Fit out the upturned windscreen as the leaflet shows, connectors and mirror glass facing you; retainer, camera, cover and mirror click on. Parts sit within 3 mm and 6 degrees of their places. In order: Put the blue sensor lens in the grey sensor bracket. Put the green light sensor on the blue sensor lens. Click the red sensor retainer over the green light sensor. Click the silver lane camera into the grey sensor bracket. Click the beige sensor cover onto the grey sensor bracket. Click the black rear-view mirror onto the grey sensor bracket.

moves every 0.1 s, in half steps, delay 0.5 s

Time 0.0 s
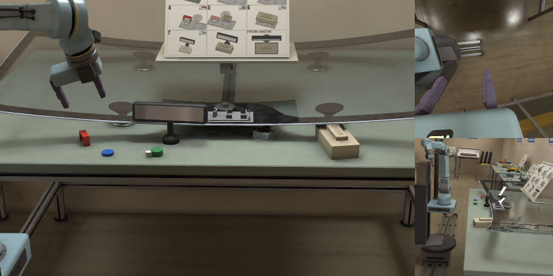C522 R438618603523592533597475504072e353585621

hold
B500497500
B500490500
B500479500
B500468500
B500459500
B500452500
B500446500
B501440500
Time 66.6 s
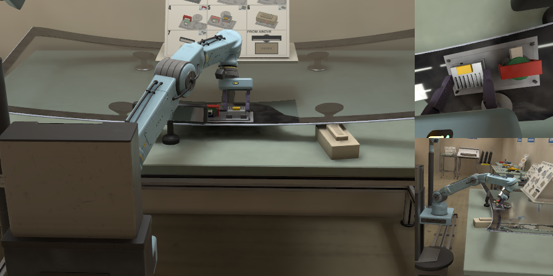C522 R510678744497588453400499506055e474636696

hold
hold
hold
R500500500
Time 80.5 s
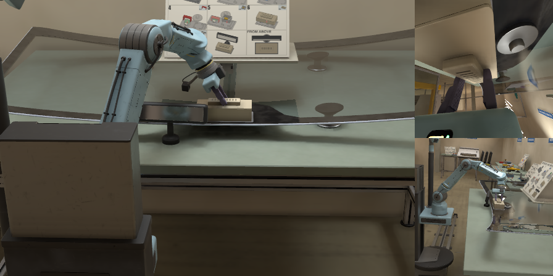C522 R509672749550587496508500600035e454606678

R505500503
R505498503
hold
R505498503502500501500
hold
hold
R500500500500500500500
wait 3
R502500501500500500510
hold
hold
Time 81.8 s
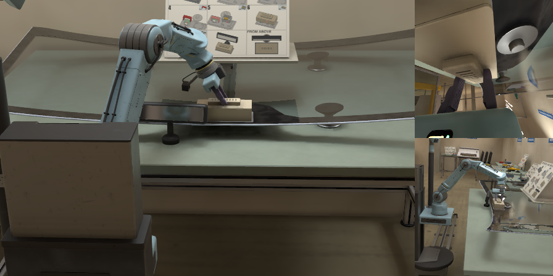C522 R509672749549587496508500600035e454606678

hold
hold
hold
R501488503
R502474504502498501500
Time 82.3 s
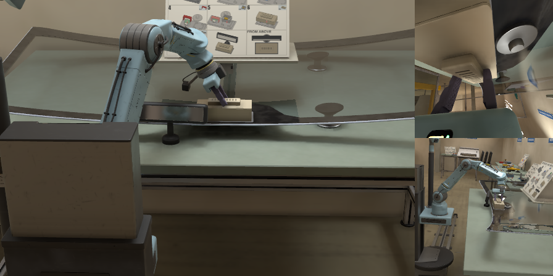C522 R509672749549587496508500600046e454606678

R497466501502490504500
R490464496502480508494
R484474495501472510500
R483486494501468513500
R481492493501466513500
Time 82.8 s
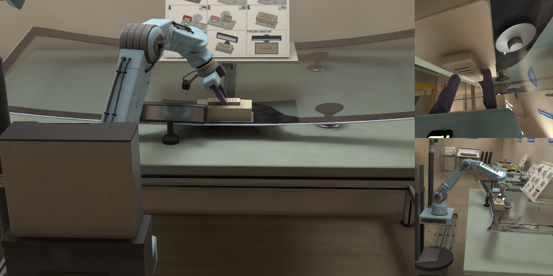C522 R509670750549587496508500600045e454606678

R479494492501466513500
R477496492499466513500
R479494492499466513500
R479494492499464513500
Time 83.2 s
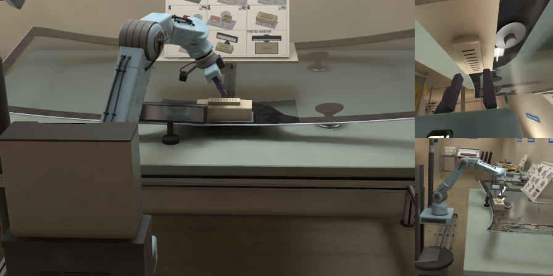C522 R508664749545589503494499600039e454603673

R480494490497466512500
R479494489495466511500
R479496489494466513500
R479496489494466513500
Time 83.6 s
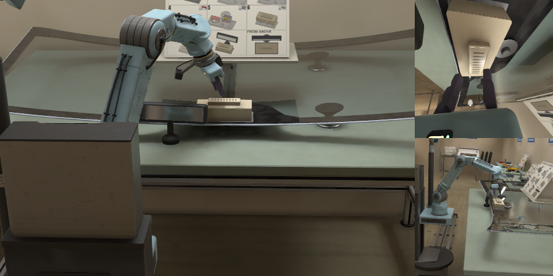C522 R502663747531594515466497594039e456599666

R479496492494466513500
R479494489492466512500
R480496487492466512500
R480496487491466511500
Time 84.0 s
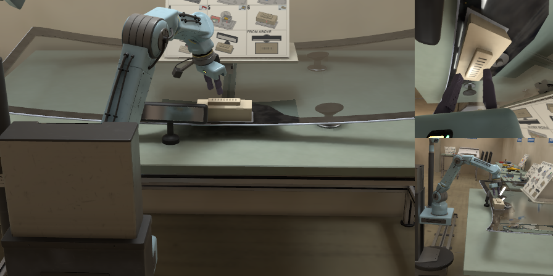C522 R498661745518596519443495582039e458597661

R480496487491466511500e518506497
R479496489489466510500
R481496485490466508500
R480496487490466508500
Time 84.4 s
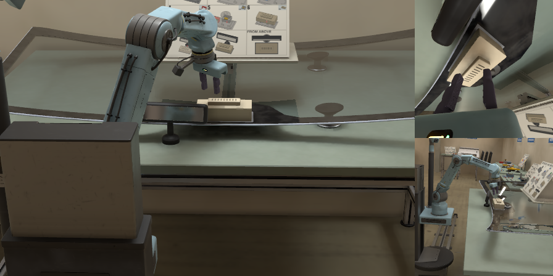C522 R493660742504598517424492565039e460597659

R481496485488468507500
R481496488487468506500
R480496487487466506500
R481496485487466506500
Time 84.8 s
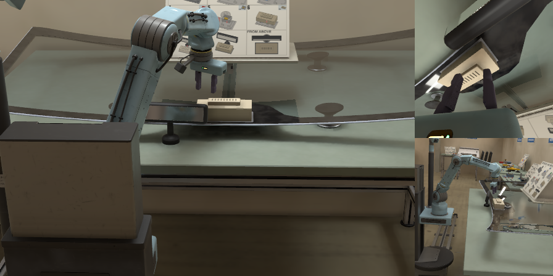C522 R490659740495599511412490546039e464598658

R483498486487466506500
R483498486486466503500
R483496486487468501500
R483496486487468501500
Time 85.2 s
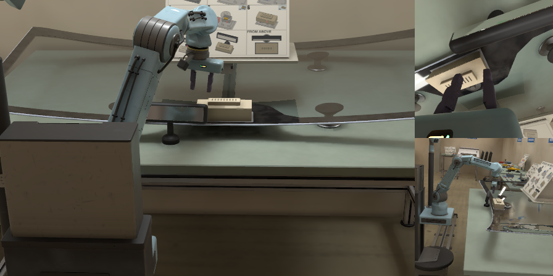C522 R485658736488599498403488520039e465599659

R484498485485466502500
R484498485486466500500
R483498486487466499500
R483498486485466498500
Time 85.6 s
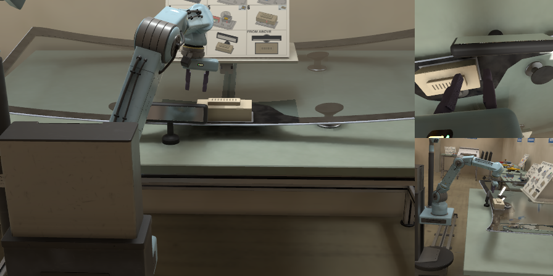C522 R481657733487598485401486495039e465600662

R484498488485466498500
R485498486486466496500
R485498486487466494500
R484498488487468494500
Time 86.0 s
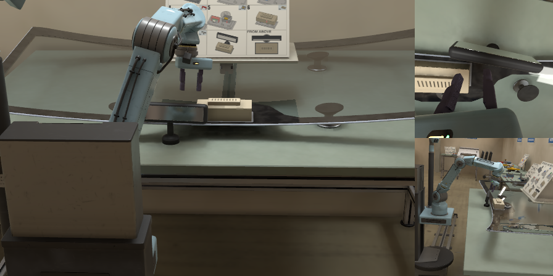C522 R477657730492596473405484472039e463601664

R487498487487468494500e488494497
R486498489488466492500e487492494
R486498489489466491500
R486498489489466491500
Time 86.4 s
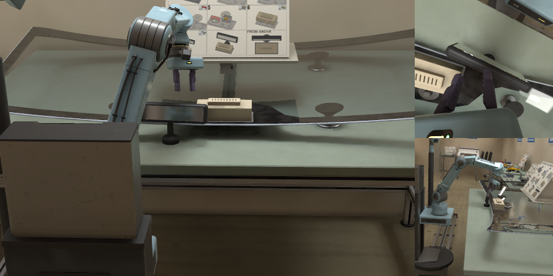C522 R474656727504592462416482449039e460600665

R486498489489466491500
R485498490490466489500
R485500490491466487500
R487500491493466488500
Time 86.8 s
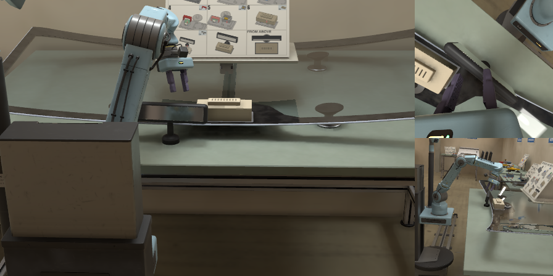C522 R471656724517589457428481433039e457599665

R485498490493466488500
R485498490493468488500
R487498491496470488500
R489500495498474489500
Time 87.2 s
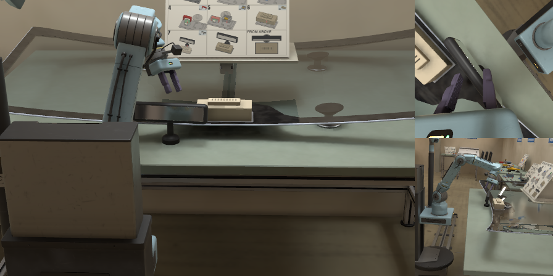C522 R468656721537583458449480416039e452597663

R490500496498478492500
R495500497499486494500
R497498498499492497500
R497500501498496499500
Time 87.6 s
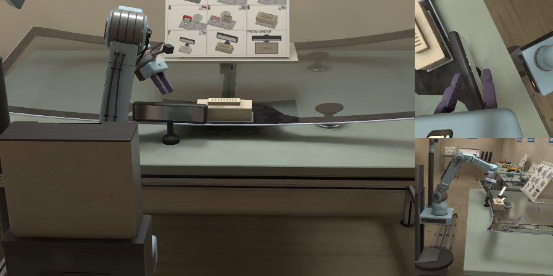C522 R465655719552578464467480408039e447594659

hold
hold
hold
hold
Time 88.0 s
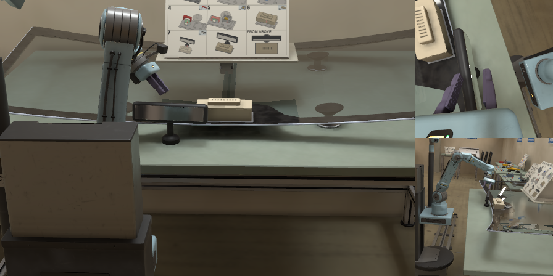C522 R463655718563573473481481404039e444592655

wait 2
R507508507
R514518519
R522532528
R523542531500498500500e530522535
R516548520
R508550503
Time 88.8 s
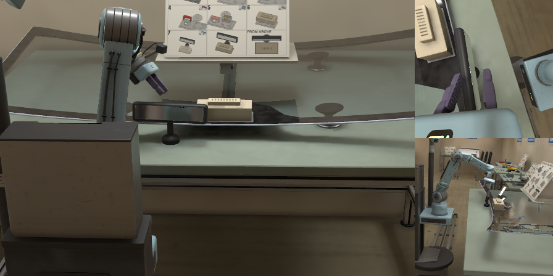C522 R463655718563573473483480404039e444592655

R499538494
R499526494
R500512500
R501504506
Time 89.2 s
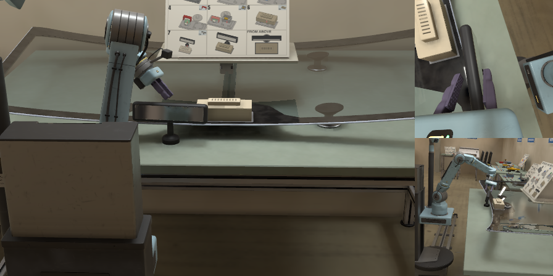C522 R467662723563573474483480404039e448595661

hold
hold
hold
R500500500501500498479
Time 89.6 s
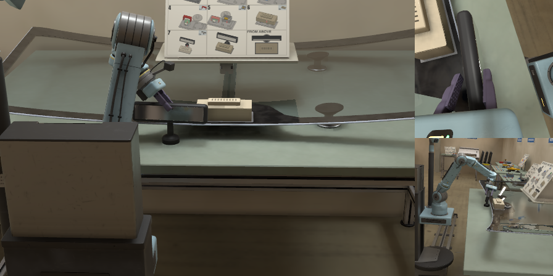C522 R467670723563573474483480404039e450597664

hold
hold
hold
hold
hold
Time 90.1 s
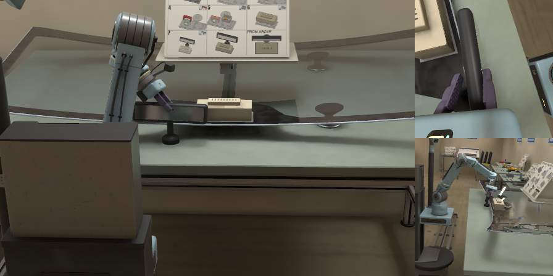C522 R468671724563573474483480404039e450598665

hold
hold
R499498490
R497490482
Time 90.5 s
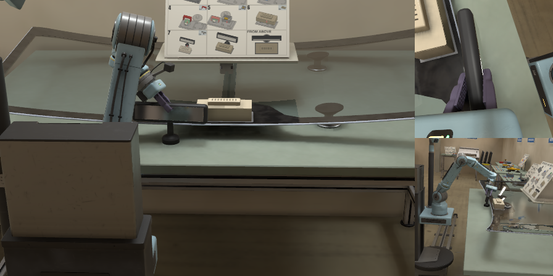C522 R468671724564573474483480404028e450598665

R497466479
R498440485
R501424491
R504418500
R519422515500498500500
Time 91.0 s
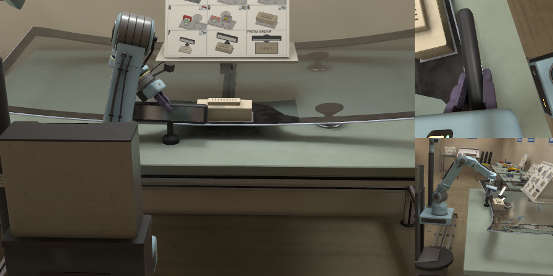C522 R468671724564573474483480403028e450597664

R536426530e509504508
R551438547500498500500
R563450557500496500500
R569462563
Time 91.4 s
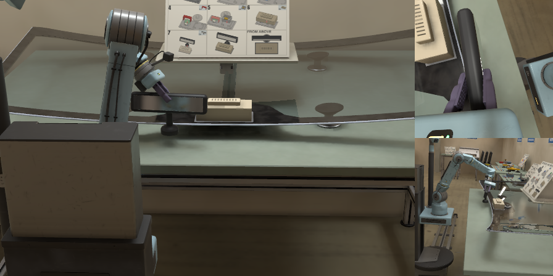C522 R467659720563573474483480403028e446593657

R571472567498496499500
R572488570498494499500
R575500569501494498500
R575510569501496498500
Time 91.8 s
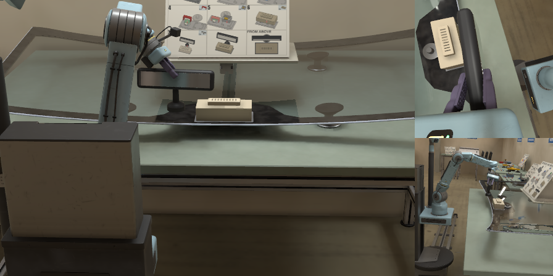C522 R474644726563573475485480403028e447594658

R571518567500496500500
R566526564500494500500
R560532555
R542540539
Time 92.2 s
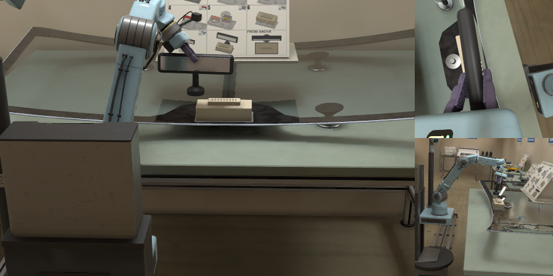C522 R488638740564573476488480403028e452602671

R521544523501498498500e522528514
R508532510
R503522502500498500500
hold
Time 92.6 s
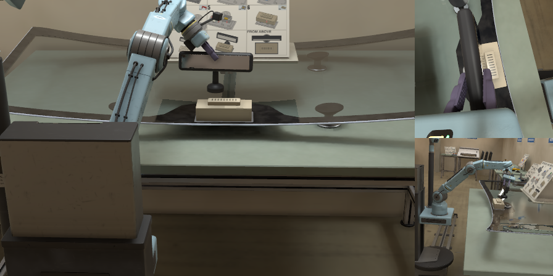C522 R505642757565573479491480402028e458616687

R498500499
hold
hold
hold
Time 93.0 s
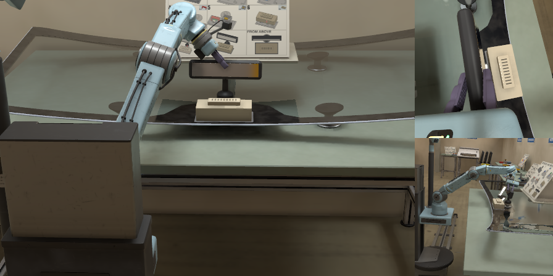C522 R511650763565573480492480402028e462624693

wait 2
R500502500
R499506502
R499508502498498499500
R499510502
R500508500500500500500
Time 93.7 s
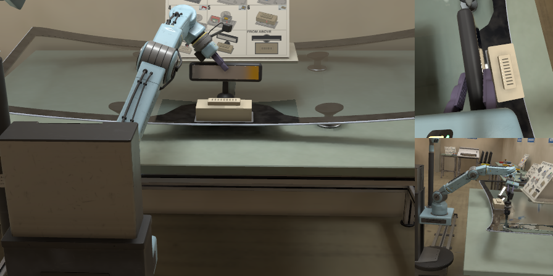C522 R511652763565573480493480402028e462623693

R500508500
R500510500
R500510500
R500508500
